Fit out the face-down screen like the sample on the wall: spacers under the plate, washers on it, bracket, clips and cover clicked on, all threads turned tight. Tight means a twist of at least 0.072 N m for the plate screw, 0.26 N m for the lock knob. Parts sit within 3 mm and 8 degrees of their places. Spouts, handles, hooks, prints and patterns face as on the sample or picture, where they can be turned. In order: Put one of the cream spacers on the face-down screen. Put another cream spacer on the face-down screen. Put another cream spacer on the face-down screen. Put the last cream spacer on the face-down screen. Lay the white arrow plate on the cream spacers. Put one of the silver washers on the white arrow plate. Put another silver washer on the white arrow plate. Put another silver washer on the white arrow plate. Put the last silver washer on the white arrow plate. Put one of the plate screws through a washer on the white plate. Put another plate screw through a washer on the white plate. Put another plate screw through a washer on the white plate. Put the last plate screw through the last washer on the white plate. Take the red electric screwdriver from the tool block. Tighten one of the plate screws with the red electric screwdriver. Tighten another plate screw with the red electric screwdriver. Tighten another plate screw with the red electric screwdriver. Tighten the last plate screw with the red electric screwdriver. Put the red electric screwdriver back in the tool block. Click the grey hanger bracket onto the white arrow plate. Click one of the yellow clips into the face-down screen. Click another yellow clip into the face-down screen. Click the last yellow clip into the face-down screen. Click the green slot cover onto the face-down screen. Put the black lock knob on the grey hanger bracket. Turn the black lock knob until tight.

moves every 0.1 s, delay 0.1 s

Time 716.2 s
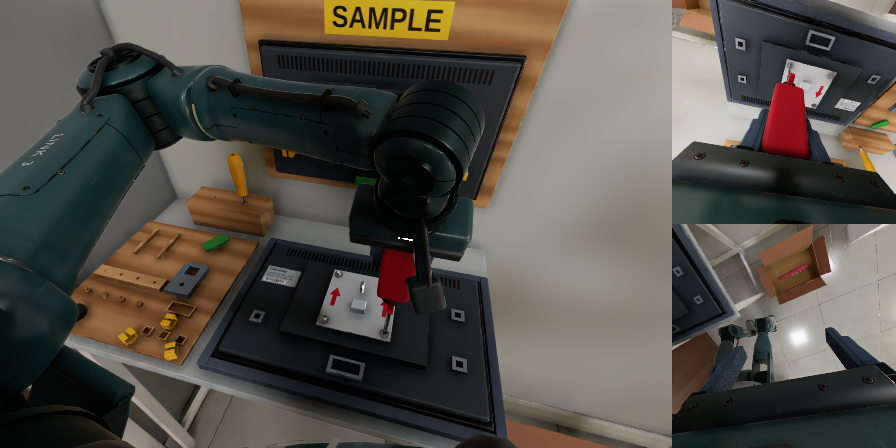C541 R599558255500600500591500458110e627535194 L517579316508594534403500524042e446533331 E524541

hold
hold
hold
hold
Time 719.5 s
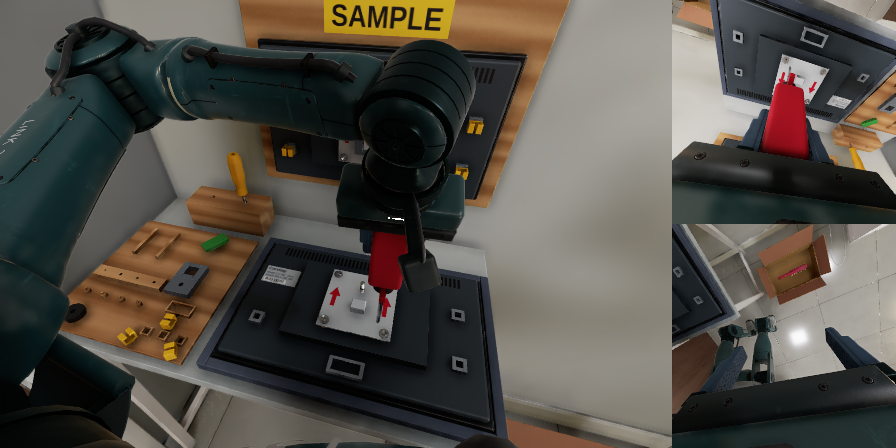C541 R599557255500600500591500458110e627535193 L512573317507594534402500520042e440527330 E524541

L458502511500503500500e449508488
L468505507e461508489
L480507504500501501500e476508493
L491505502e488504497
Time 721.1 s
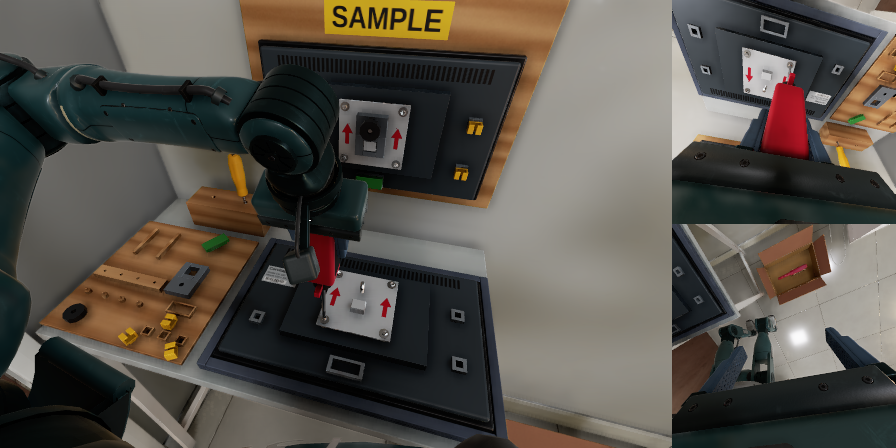C541 R599558255500600500591500458110e627535194 L493578322508594534403500524042e417532325 E524541

L500508500
hold
hold
L500509501
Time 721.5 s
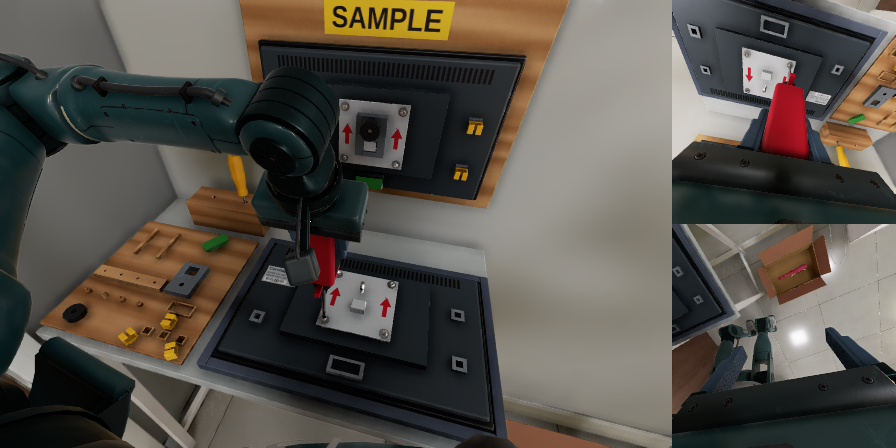C541 R599558255500600500591500458110e627535194 L493578322508594534403500524042e417533325 E524541

hold
hold
hold
hold
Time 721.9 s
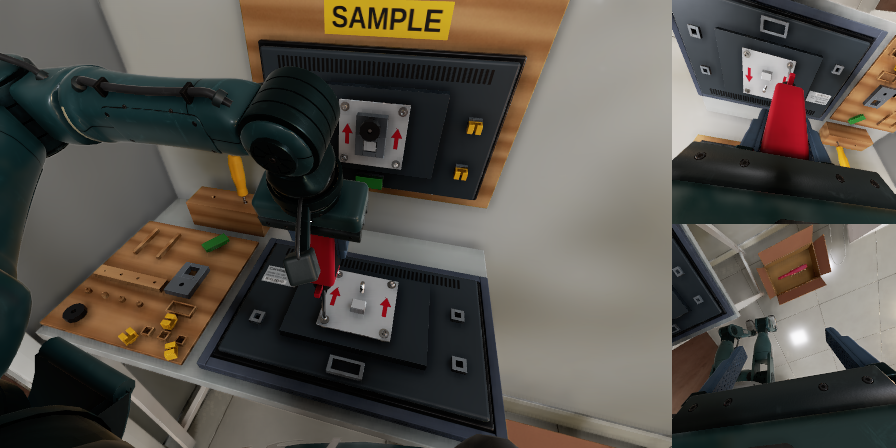C541 R599558255500600500591500458110e627535194 L493578322508594534403500524042e417533325 E524541

hold
hold
hold
hold
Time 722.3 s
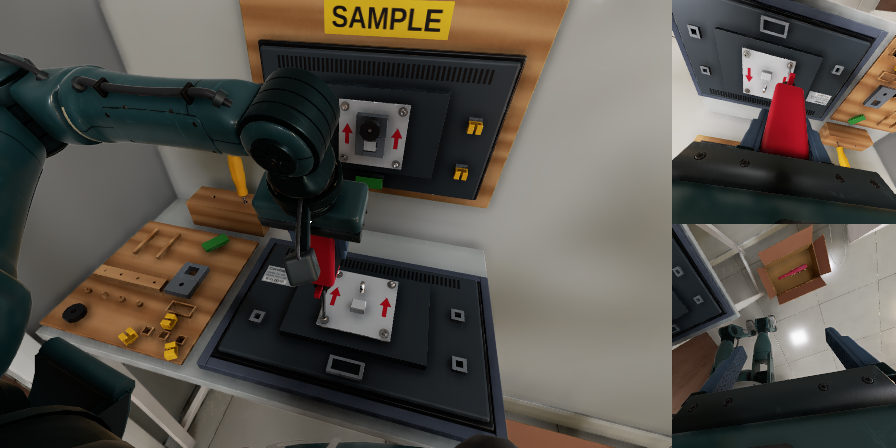C541 R599558255500600500591500458110e627535194 L493579322508594534403500524042e417533325 E524541

hold
hold
L500507500
hold
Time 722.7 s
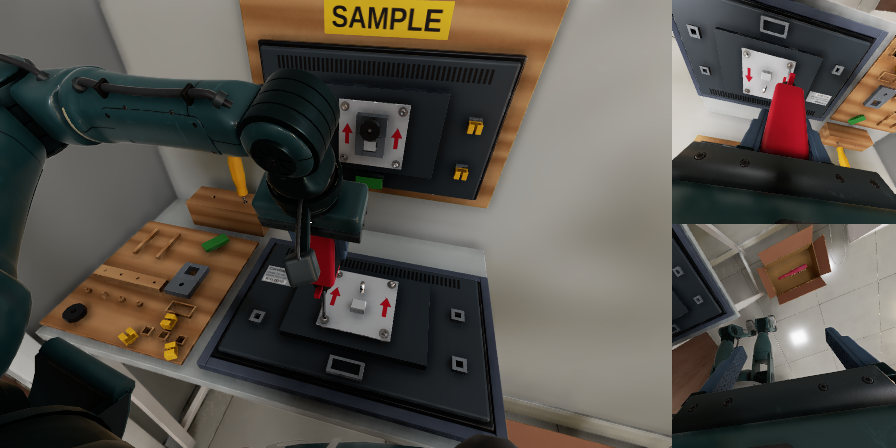C541 R599558255500600500591500458110e627535194 L493579322508594534403500524042e417533325 E524541

hold
hold
hold
hold
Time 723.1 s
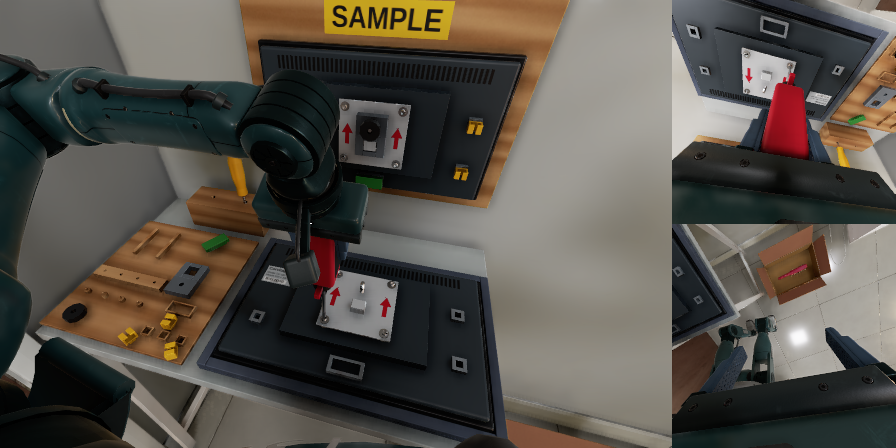C541 R599557255500600500591500458110e627535194 L493579322508594534403500524042e417533325 E524541

hold
hold
hold
hold
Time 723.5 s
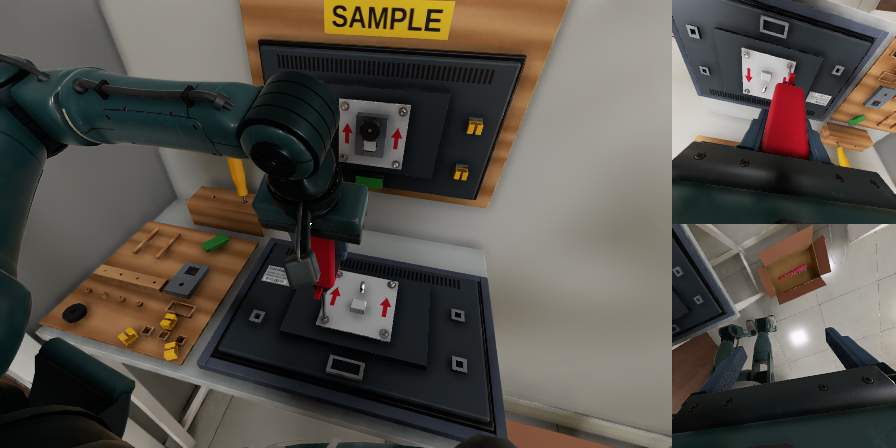C541 R599557255500600500591500458110e627535194 L493579322508594534403500524042e417533325 E524541

hold
hold
hold
L501506500
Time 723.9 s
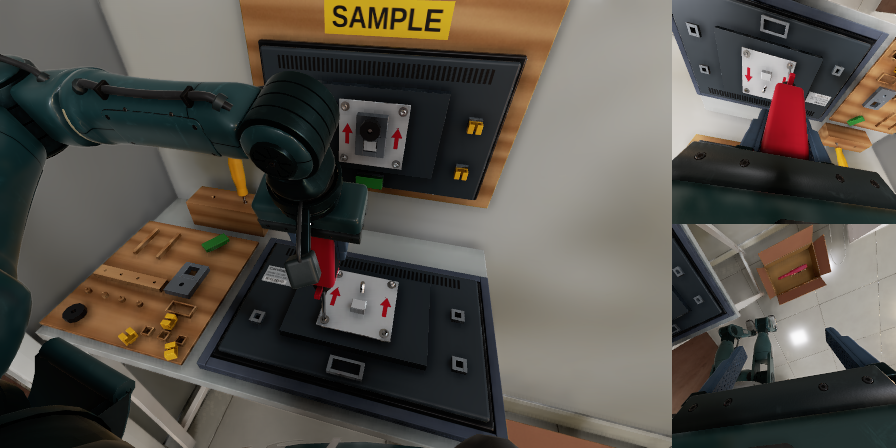C541 R599557255500600500591500458110e627535194 L493579322508594534403500523042e417533325 E524541

hold
hold
hold
L501503500
L501500500499501500500
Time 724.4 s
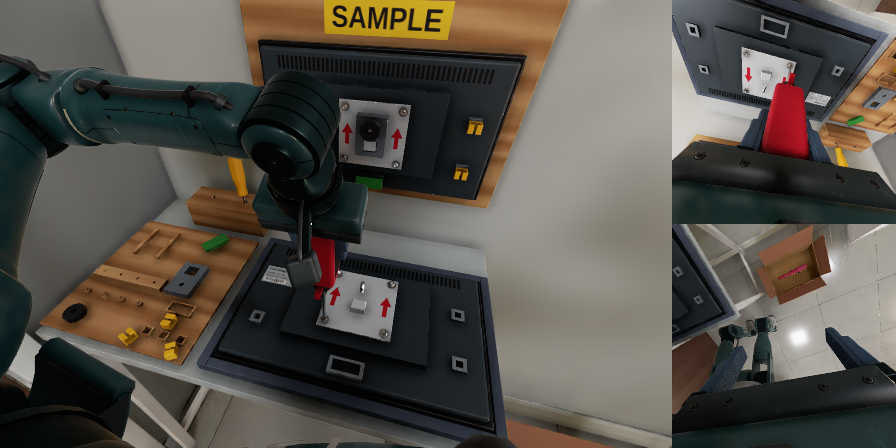C541 R599557255500600500591500458110e627535194 L493579322508594534403500523042e417533325 E524541

L500498500500498500500
L500497500500496500500
L500495500
L500494500
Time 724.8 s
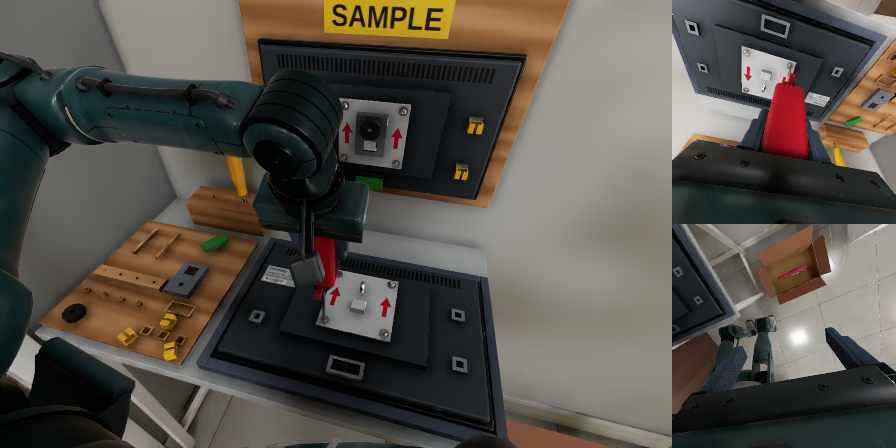C541 R599557255500600500591500458110e627535193 L493579322506594534402500519042e418532325 E524541

L500497500500499500500
L500498500
hold
hold
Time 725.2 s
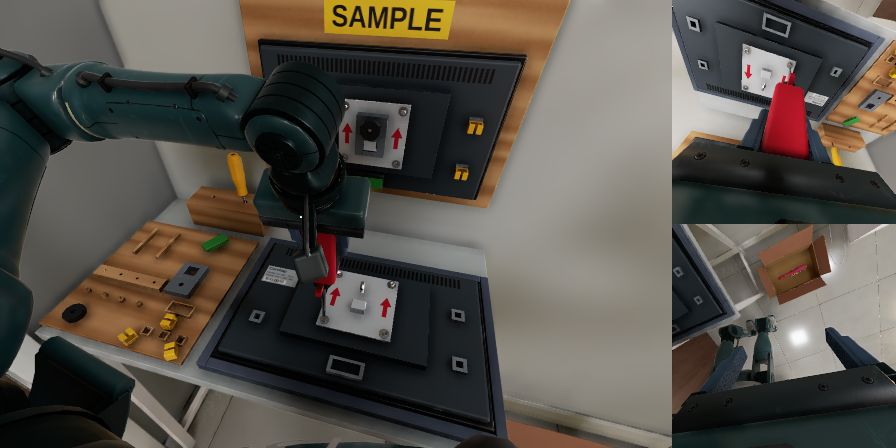C541 R599557255500600500591500458110e627535193 L493578322506594534402500518042e418532325 E524541

L500496500
L499492500
L496486501
L490482502
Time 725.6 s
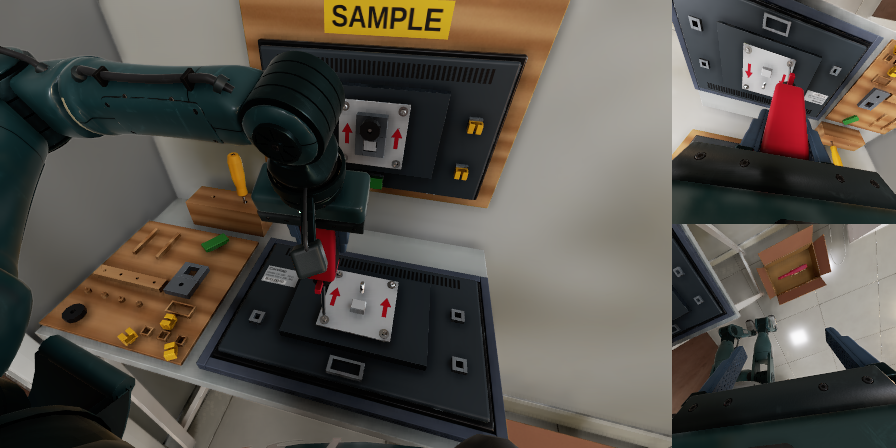C541 R599557255500600500591500458110e627535193 L492574322506594534402500519042e417531325 E524541

L473479508
L455477514500501500500
L443480519
L440485524500501500500
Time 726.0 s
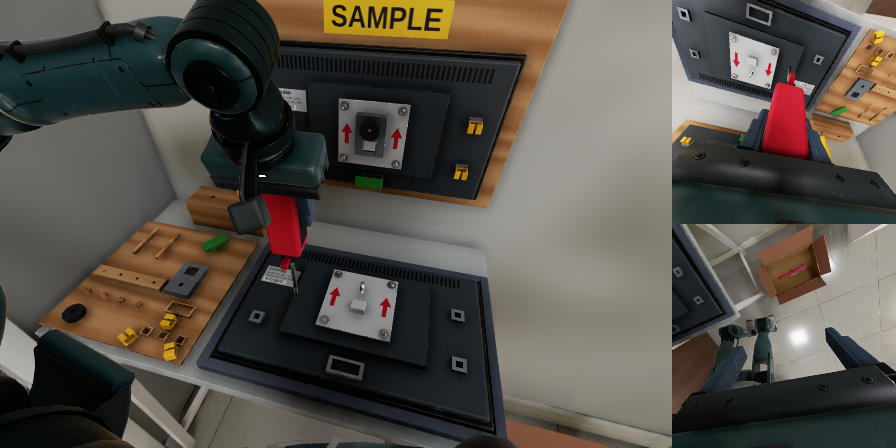C541 R599557255500600500591500458110e627535193 L479567327507594533402500519042e406531319 E524541

L441490530500502500500
L443493535
L447495542
L453498548501501501500
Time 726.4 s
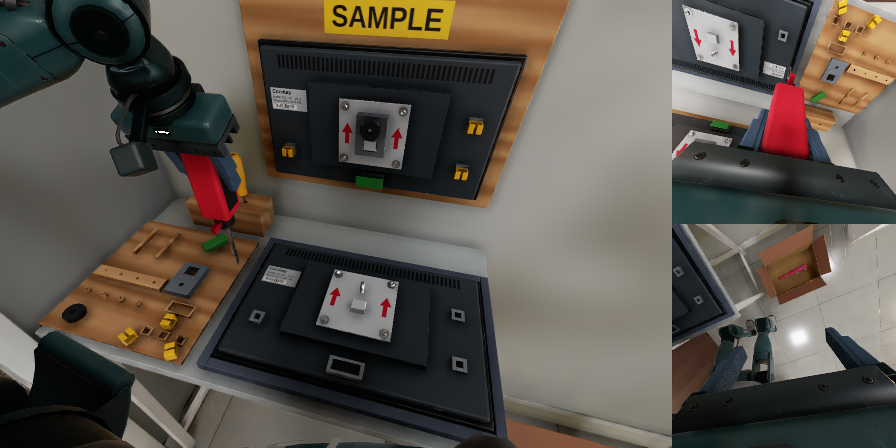C541 R599557255500600500591500458110e627535193 L454563340508594533402501521042e385537300 E524541

L459500554
L463501558500501500500
L469503561500501500500
L474505564501501500500e514495519
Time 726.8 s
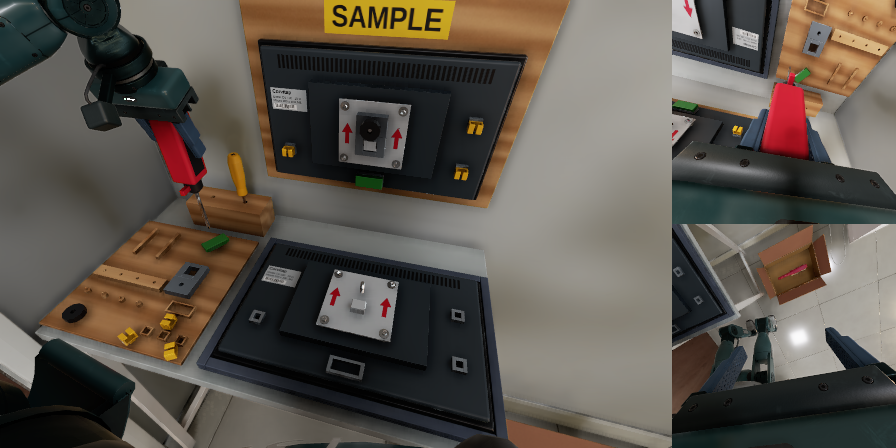C541 R599557255500600500591500458110e627535193 L436563363508594533403501523042e381539296 E524541

L478507565501501500500e519493524
L480508565
L484513563501501501500
L487516557
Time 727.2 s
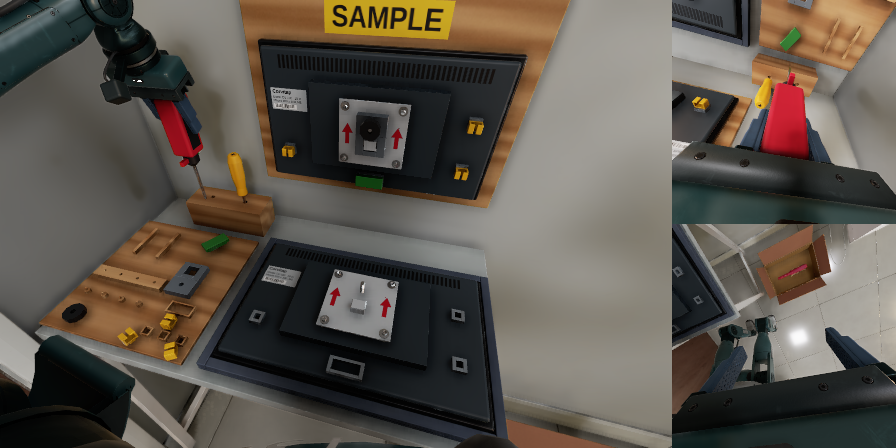C541 R599557255500600500591500458110e627535193 L426566390509594533403501524042e389537305 E524541

L492517540
L497516522
L500514509
L502512503
